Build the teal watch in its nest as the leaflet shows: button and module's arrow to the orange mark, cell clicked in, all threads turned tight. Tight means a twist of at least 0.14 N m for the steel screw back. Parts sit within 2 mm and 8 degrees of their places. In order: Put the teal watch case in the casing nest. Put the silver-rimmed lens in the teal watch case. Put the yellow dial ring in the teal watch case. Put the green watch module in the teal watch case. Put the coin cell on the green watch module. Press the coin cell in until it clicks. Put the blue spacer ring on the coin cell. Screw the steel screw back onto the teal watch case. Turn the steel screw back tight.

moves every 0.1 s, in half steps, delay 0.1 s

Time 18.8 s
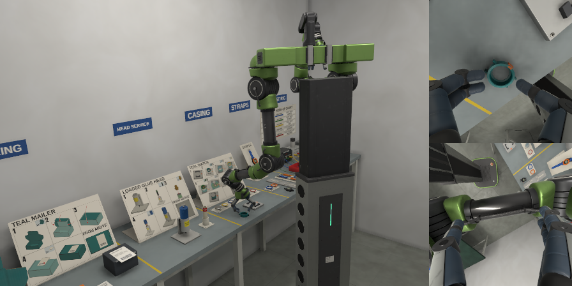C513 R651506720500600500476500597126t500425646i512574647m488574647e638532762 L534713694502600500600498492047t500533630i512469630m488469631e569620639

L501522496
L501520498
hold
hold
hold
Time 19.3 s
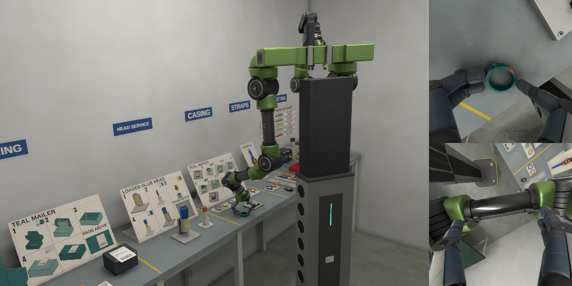C513 R651506720500600500476500597126t500425646i512574647m488574647e638532762 L534717693502600500600498492047t500533630i512469630m488469631e568620640

hold
hold
L501500496
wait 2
L503500497t500496500i500505501m500505500
hold
Lt500501500m500505500
Li500500499m500505500
L501502498t500497499i500502499m500501499
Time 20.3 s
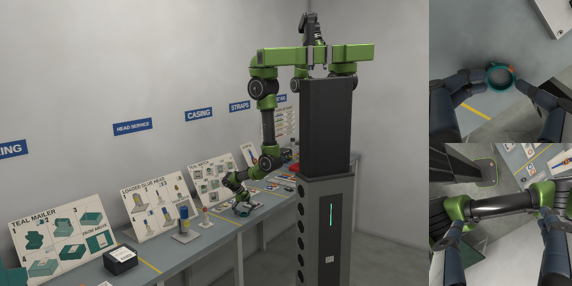C513 R651506720500600500476500597126t500425646i512574647m488574647e638532762 L534717693502600500600498492043t500532630i512472631m488473631e568620640

Lt500494498i500503499m500502499
hold
hold
Lt500496499
hold
L501488498i500503500
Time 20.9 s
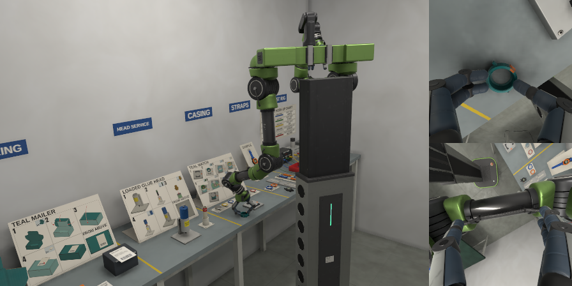C513 R651506720500600500476500597126t500425646i512574647m488574647e638532762 L534717693503600500600497492037t500528628i512473630m488474630e568620640

L501466498m500502499
L505446510
L515434527
L532442553500502500500m500502500
L549462583501506498500
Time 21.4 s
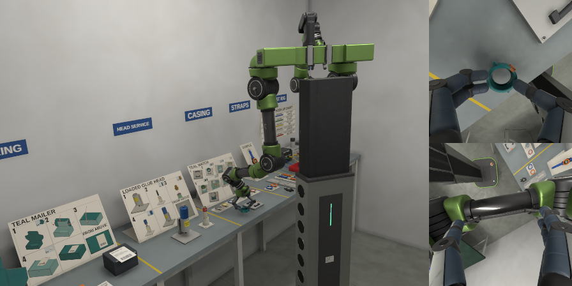C513 R651506720500600500476500597126t500425646i512574647m488574647e638532762 L536708696502600500600498492036t500528628i512474631m488475630e570620638

L558482607t500497500i500502499
L566494617499506496500t500496499
L563502612499506496500i500503499m500503499
L557510598501506496500
L543522573i500504499
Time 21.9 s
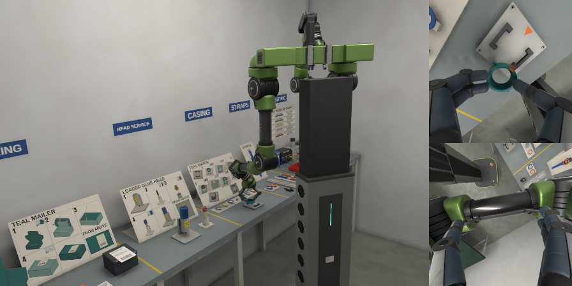C513 R651506720500600500476500597126t500425646i512574647m488574647e638532762 L548705718503600499599497487036t500527629i512474631m488475631e563620645

L527536543
L513536520501502498500
hold
hold
Lt500497499i500502499m500502499
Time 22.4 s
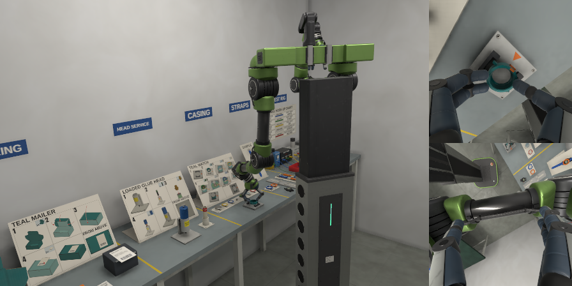C513 R651506720500600500476500597126t500425646i512574647m488574647e638532762 L552711725504600499599496485036t500527629i512474631m488475631e559620655

hold
hold
L501500498504498501500
L501504498506498502500
L501510498506498502500
L500512500504498501500
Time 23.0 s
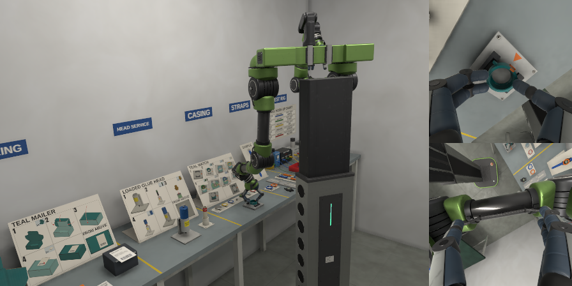C513 R651506720500600500476500597126t500425646i512574647m488574647e638532762 L552712726504600501599496486036t500527629i512474631m488475631e559620654

L501510498
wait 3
Lt500498499i500501500m500501500
Lt500501500i500501500m500501500
Lt500502500i500498500m500498500
Lt500503500i500497500m500497500
Lt500504500i500496500m500496500
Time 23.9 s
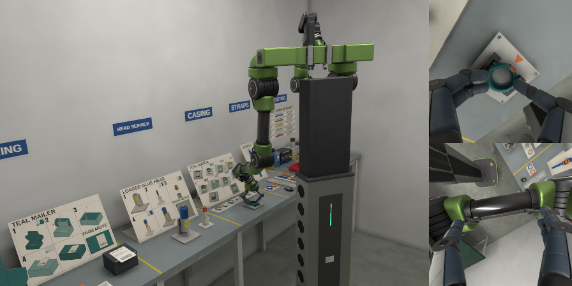C513 R651506720500600500476500597126t500425646i512574647m488574647e638532762 L552714726504600502599497487038t500528629i512473630m488474631e559620654

hold
Lt500501500m500498500
Li500499500m500498500
hold
Lt500500501
L499488502502498501500
L501472504502496501500
L498462520500484500500
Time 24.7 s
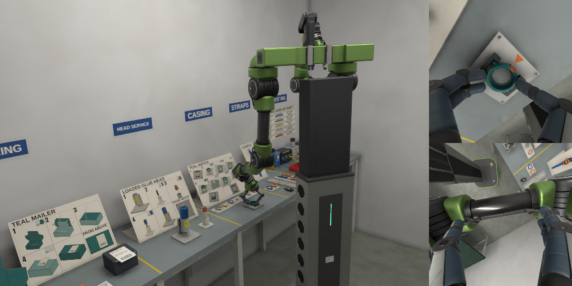C513 R651506720500600500476500597126t500425646i512574647m488574647e638532762 L552713726504600502599497487045t500532629i512470630m488470631e559620654

L496466549498466499500
L492476577498448499500
L490486597498434499500
L490492607500426500500
L490496612500422500500
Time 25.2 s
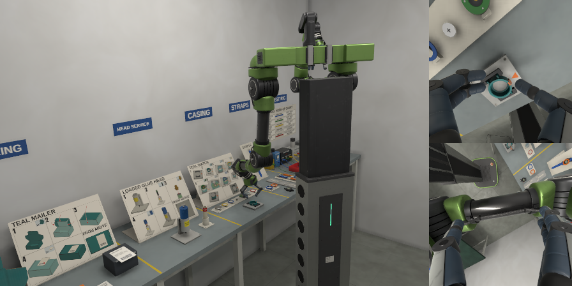C513 R651506719500600500476500597126t500425646i512574647m488574647e638532762 L551708737503600502599497513045t500532630i512470630m488470631e558620658

L490498612500420500500
L490498612501420498500
L491500604501426498500
L490504591500436500500
L493514567500452500500
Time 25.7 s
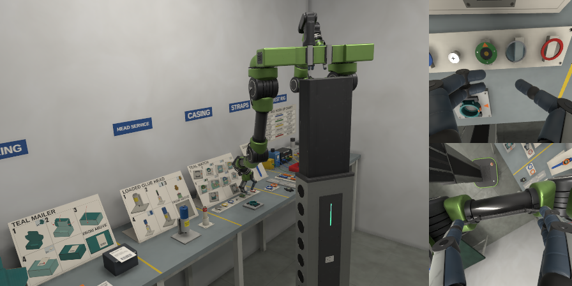C513 R651506720500600500476500597126t500425646i512574647m488574647e638532762 L549707761502600502576497565045t500532630i512470630m488470631e555617672

L496526541502470501500
L499526518
L499518504
hold
hold
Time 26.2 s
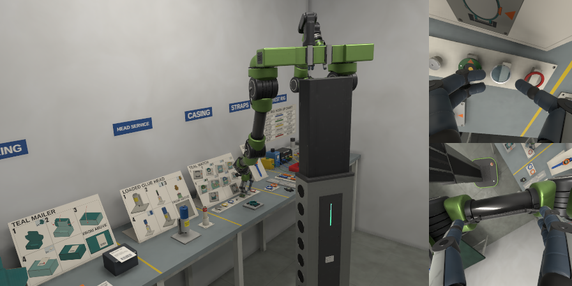C513 R651506720500600500476500597126t500425646i512574647m488574647e638532762 L548712770502600502560497580045t500532630i512470630m488470631e553613682

hold
L501498498
L501500498t500496500i500504500m500504500
L500506500t500495500i500505500m500505500
L500514500498500501500t500499500i500501500m500501500
L500518500t500497499i500502500m500502500
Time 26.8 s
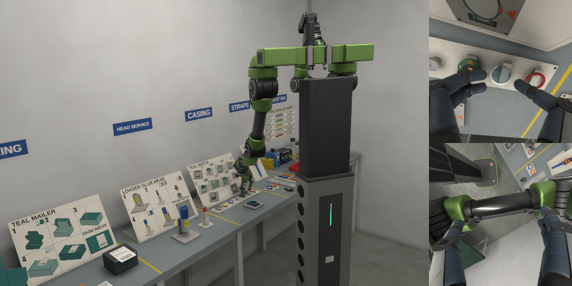C513 R651506720500600500476500597126t500425646i512574647m488574647e638532762 L548713770502600503560497580039t500529630i512473630m488472631e553613682

L500518500t500499500i500500501m500501500
L501512498t500497499i500502500m500502500
Lt500495498i500503499m500503499
Lt500499500i500501500m500501500
Lt500501501
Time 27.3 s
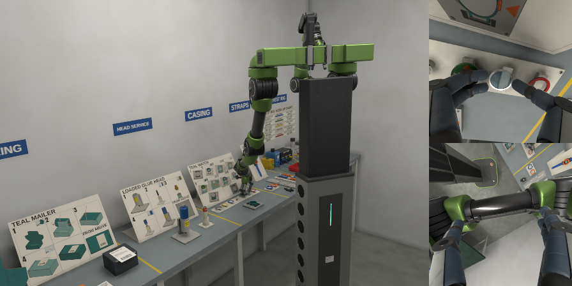C513 R651506720500600500476500597126t500425646i512574647m488574647e638532762 L547716771501600501560498580034t500525629i512475630m488475630e552611686

L501498498
hold
hold
Lt500497500i500503500m500503500
Lt500495500i500505500m500505500
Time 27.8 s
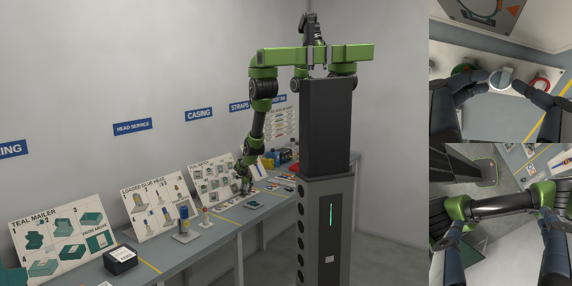C513 R651506720500600500476500597126t500425646i512574647m488574647e638532762 L547716771501600502560498580034t500526629i512475631m488475630e552611686

Lt500495500i500505500
Lt500495500i500505500m500505500
Lt500499499i500501499m500501499
Lt500499499i500501499m500501499
hold
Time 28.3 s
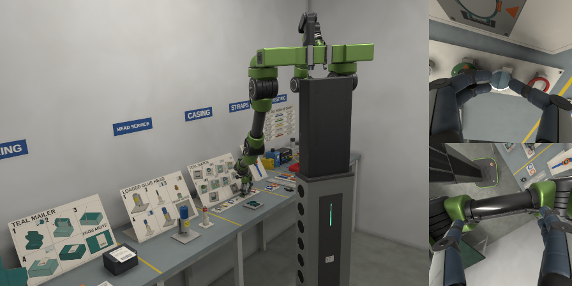C513 R651506720500600500476500597126t500425646i512574647m488574647e638532762 L547716771501600502560498580025t500521630i512479631m488479631e552611686

Lt500497499i500502500m500502500
L501496498
L501482496
L502466494
L505452476
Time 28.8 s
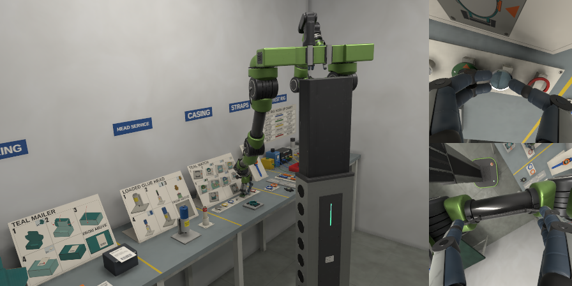C513 R651506720500600500476500597126t500425646i512574647m488574647e638532762 L547715771501600502560498580025t500521629i512479631m488479631e553612685

L508450452
L510462422
L511478399
L513492383501500498500
L513498377
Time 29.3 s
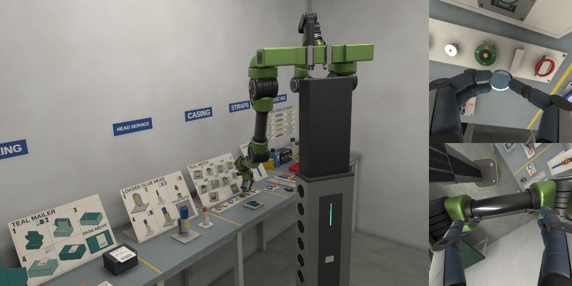C513 R651506720500600500476500597126t500425646i512574647m488574647e638532762 L549707760501600502560498580025t500521629i512479631m488479631e557618667

L515500377502500499500
L514500379
L514500387
L512504401
L508514429
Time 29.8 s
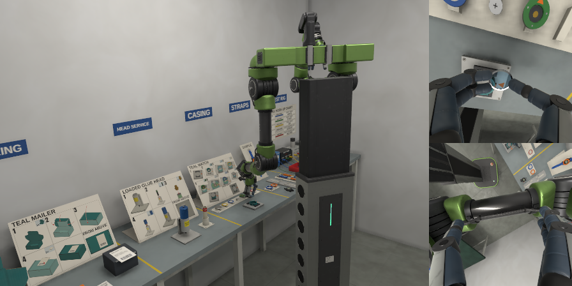C513 R651506720500600500476500597126t500425646i512574647m488574647e638532762 L551707735502600503560496580025t500521629i512479631m488479631e563620642

L504524457
L502522480
hold
hold
hold
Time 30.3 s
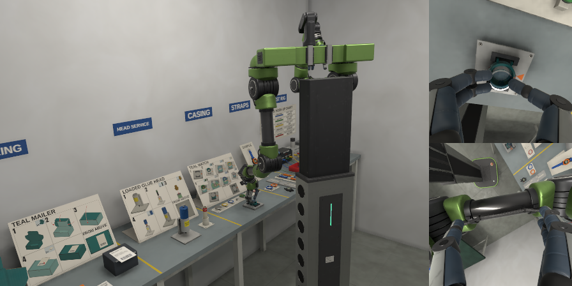C513 R651506720500600500476500597126t500425646i512574647m488574647e638532762 L552711726502600503560496580025t500521629i512479631m488479631e566619635

hold
L502506499
L502512501
L501512502
hold
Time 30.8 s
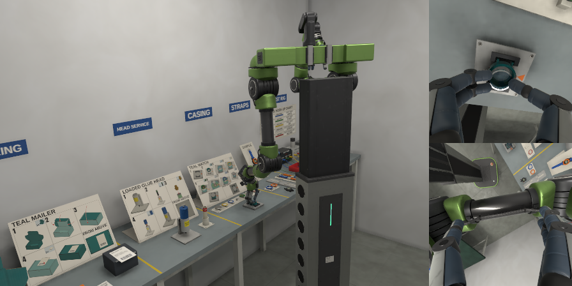C513 R651506719500600500476500597126t500425646i512574647m488574647e638532762 L553712726502600503560496580025t500521629i512479631m488479631e565620635

hold
hold
hold
Lt500498499i500502499m500502499
Lt500499500i500501500m500501500
Lt500501500i500499500m500499500
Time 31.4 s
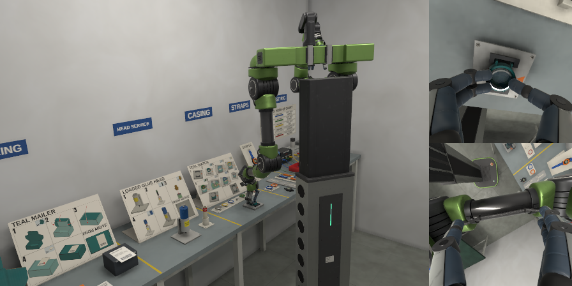C513 R651506720500600500476500597126t500425646i512574647m488574647e638532762 L553713726502600503560496580025t500521629i512479631m488479631e565620636

Lt500502500i500497500m500497500
Lt500504500i500496500m500496500
Lt500504500i500496500
Lm500498500
hold
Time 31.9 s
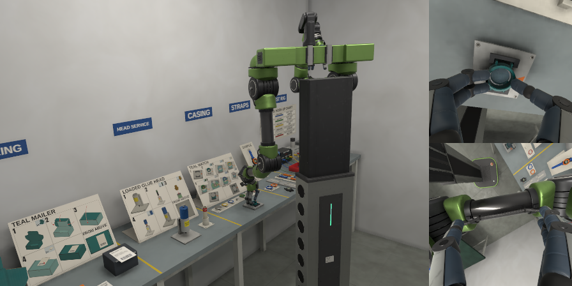C513 R651506720500600500476500597126t500425646i512574647m488574647e638532762 L553713726502600503560497580033t500525629i512475631m488475631e565620636

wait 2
L499496498
L492480498
L479464500500502500500
L445464503500504500500
L409476505500508500500
L381490507500510500500
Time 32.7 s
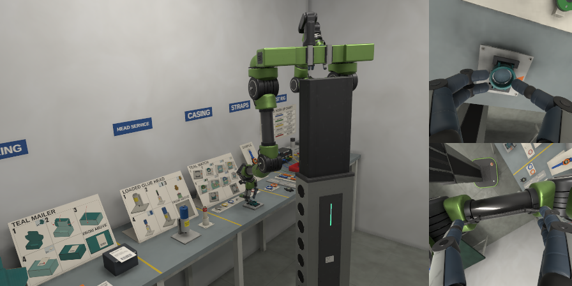C513 R651506720500600500476500597126t500425646i512574647m488574647e638532762 L549708726502600503561496580034t500526629i512475631m488475631e566620636

L369498507500512500500
L364498508499512502500
L364498508498512501500
L375502507498510501500
L392506506498510501500
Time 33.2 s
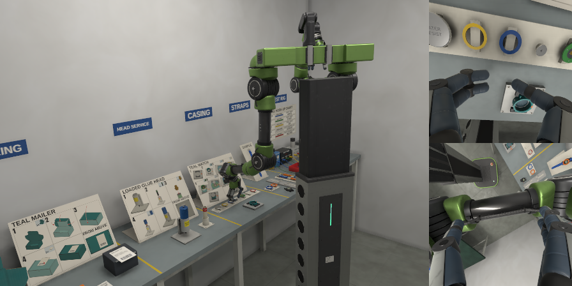C513 R651506720500600500476500597126t500425646i512574647m488574647e638532762 L522707728503600503567496574034t500526629i512475631m488475631e559620650

L424518503
L456528502499504502500
L482524499
hold
L501504498
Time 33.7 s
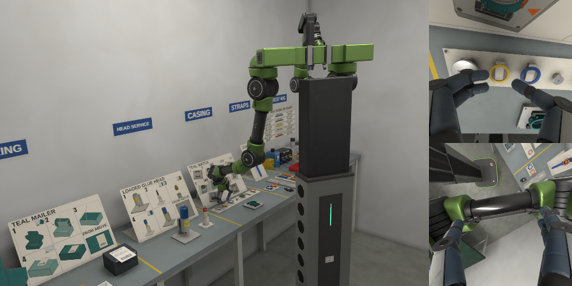C513 R651506720500600500476500597126t500425646i512574647m488574647e638532762 L507712729502600502570497571034t500526629i512475631m488475631e548618660

hold
hold
hold
L501506498
L501514498
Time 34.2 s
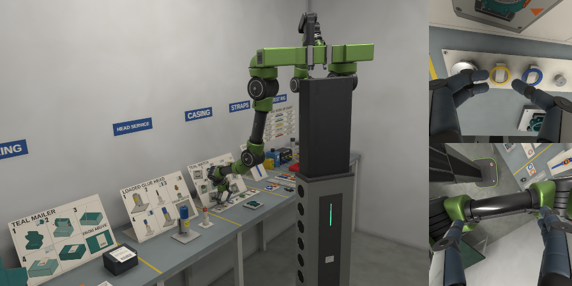C513 R651506720500600500476500597126t500425646i512574647m488574647e638532762 L507712729502600502570497571034t500526629i512475631m488475631e548618660

L501520498
L501518498
L501512498499500502500
hold
hold
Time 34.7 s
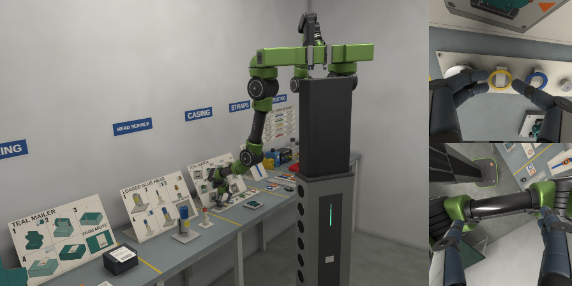C513 R651506720500600500476500597126t500425646i512574647m488574647e638532762 L506716729502600502570498571034t500526629i512475631m488475631e546618662

hold
hold
Lt500499500i500501500m500501500
Lt500495500i500505500m500505500
hold
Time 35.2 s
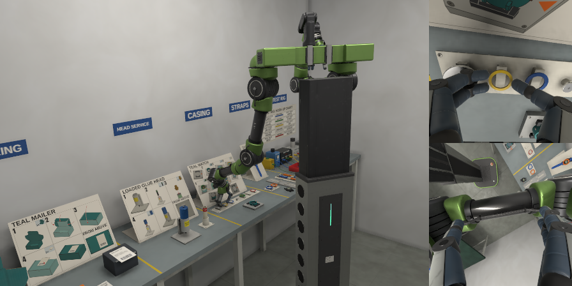C513 R651506720500600500476500597126t500425646i512574647m488574647e638532762 L506716729501600502570498571033t500525629i512475631m488476631e546618662

L502498499t500495500i500505500m500505500
Lt500500499i500501499m500501499
Lt500499499i500501499m500502499
Lm500501499
Lt500497499i500502499m500502499
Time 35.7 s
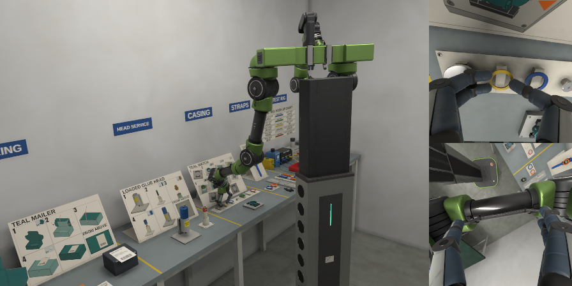C513 R651506720500600500476500597126t500425646i512574647m488574647e638532762 L507716729501600502570498571025t500522629i512479630m488479630e547618662

hold
L502488499
L503470497
L518454497
L539448495
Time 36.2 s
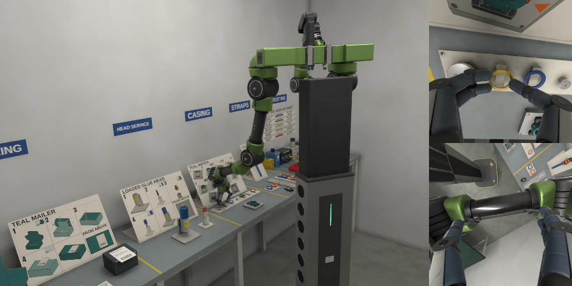C513 R651506720500600500476500597126t500425646i512574647m488574647e638532762 L507713729501600502570498571025t500521629i512480630m488480630e547618661

L568458495501500498500
L594474492
L613490491
L619496491502500499500
L622498490
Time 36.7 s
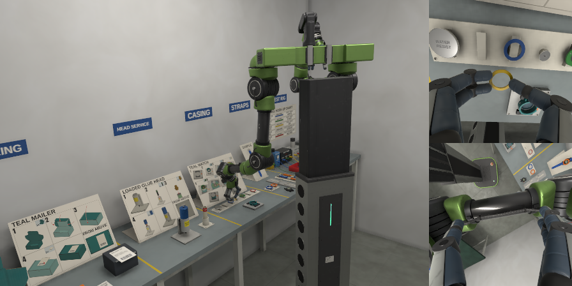C513 R651506720500600500476500597126t500425646i512574647m488574647e638532762 L524707728502600502570498571025t500521629i512480630m488480630e558620651

L622498490
L616500488
L605502489
L581512492503500497500
L554522495
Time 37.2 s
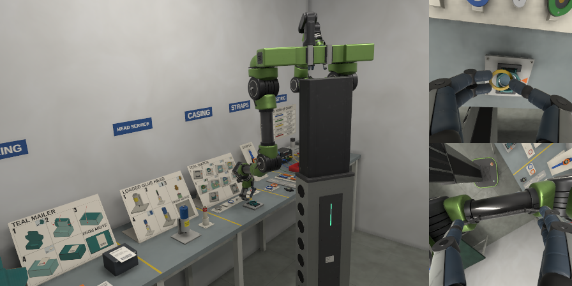C513 R651506720500600500476500597126t500425646i512574647m488574647e638532762 L548707726502600502570497571025t500521629i512480630m488480630e565620639

L526524497
hold
L502506499
hold
hold
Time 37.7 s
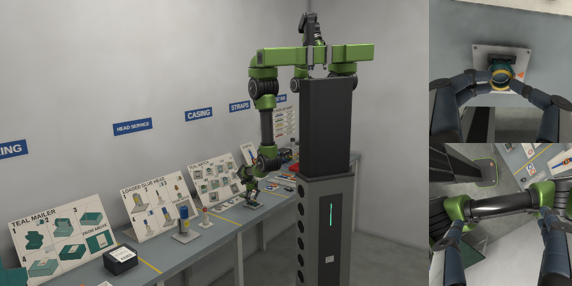C513 R651506720500600500476500597126t500425646i512574647m488574647e638532762 L552711726503600503570495571025t500521629i512480630m488480630e565620637

hold
L501504498
L501510498
L501510498
hold
L501502498
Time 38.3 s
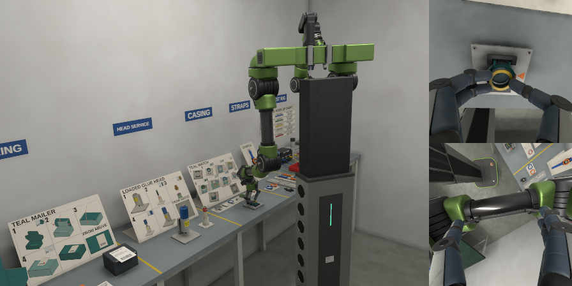C513 R651506720500600500476500597126t500425646i512574647m488574647e638532762 L552712726503600504570495571025t500521629i512480630m488480630e565620638

hold
hold
Lt500498499i500501500m500501500
Lt500499500
Lt500501500i500499500m500499500
Lt500502500i500498500m500498500
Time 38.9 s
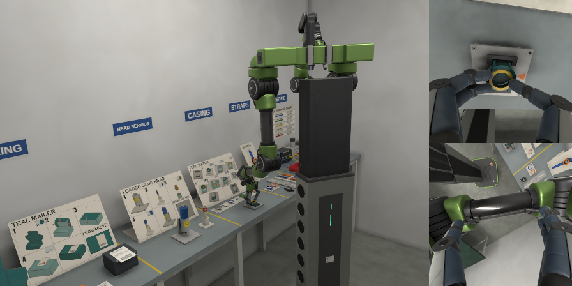C513 R651506720500600500476500597126t500425646i512574647m488574647e638532762 L552713726503600504570495571025t500521629i512480630m488479630e565620638

Lt500504500i500496500m500496500
hold
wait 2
Li500499500
L501498498t500501500
L500494500
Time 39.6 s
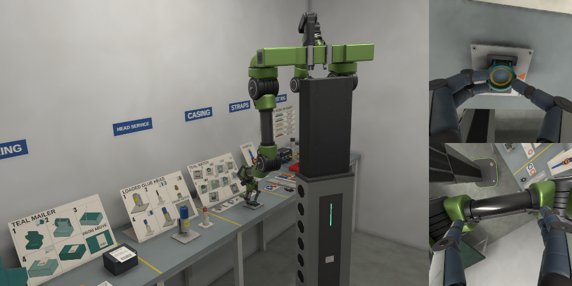C513 R651506720500600500476500597126t500425646i512574647m488574647e638532762 L552713726503600504570495571033t500525629i512475630m488476630e565620638

L499480504500498500500
L495468511500494500500
L485468537498484499500
L475476566498472501500
L465486590498462501500
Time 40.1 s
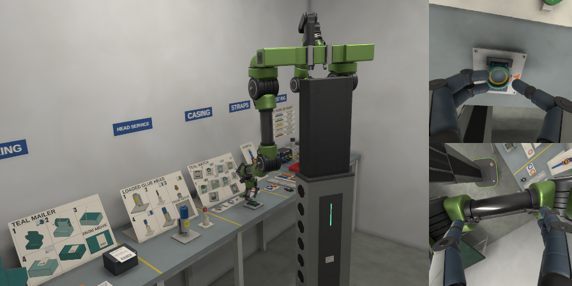C513 R651506719500600500476500597126t500425646i512574647m488574647e638532762 L551708730503600503566496575034t500526629i512475630m488475630e565620638

L460494601498458501500
L456498608499454502500
L458498609499454502500
L463500598499458502500
L468504582499466502500
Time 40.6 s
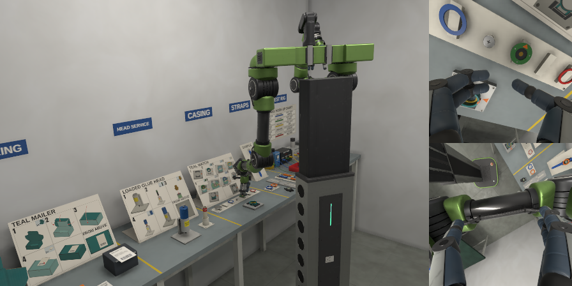C513 R651506720500600500476500597126t500425646i512574647m488574647e638532762 L542707752501600502540498592034t500526629i512475630m488475630e559620655

L478516554500476500500
L487524530502486501500
L495520511
L499510504
hold
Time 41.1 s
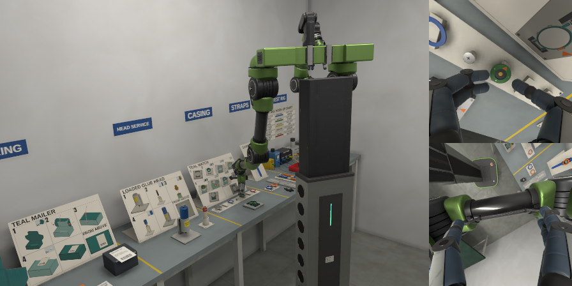C513 R651506720500600500476500597126t500425646i512574647m488574647e638532762 L538711761501600502526498596034t500526629i512475630m488475630e555618668

hold
hold
L501508498
L499516498
L499522498500498500500
L499520498
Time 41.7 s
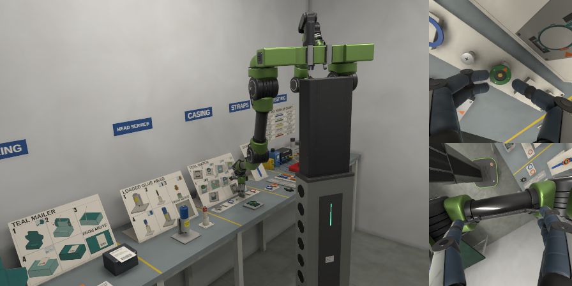C513 R651506720500600500476500597126t500425646i512574647m488574647e638532762 L538713761501600502526498596034t500526629i512475630m488475630e555617669

hold
hold
L501500498
hold
hold
Lt500496500i500504500m500504500
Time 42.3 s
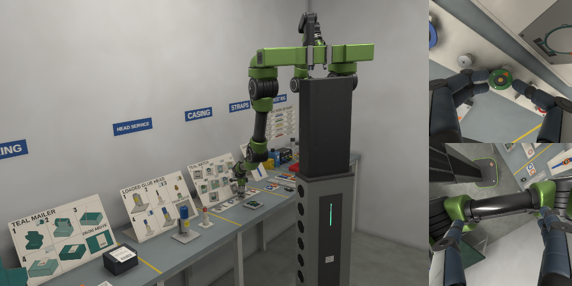C513 R651506720500600500476500597126t500425646i512574647m488574647e638532762 L538715761501600502526498597034t500526629i512475630m488475630e555617670

Li500505500m500505500
Lt500496500i500505500m500505500
Lt500500501i500505500m500500501
Lt500499499i500501499m500501499
Lt500498499
L501500498t500497499i500501499m500502499
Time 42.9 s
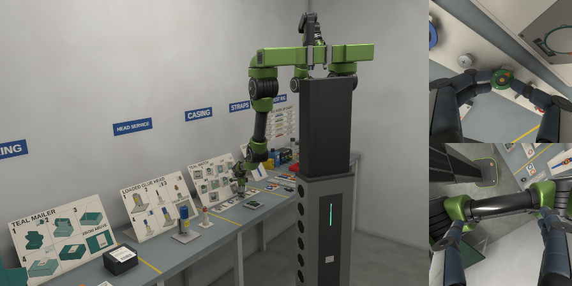C513 R651506720500600500476500597126t500425646i512574647m488574647e638532762 L538715761501600502526498597027t500523629i512480631m488479631e555617670

hold
L501496498t500498500
L501478496500504500500
L502458492500510500500
L509450478500528500500
L516456461500548500500
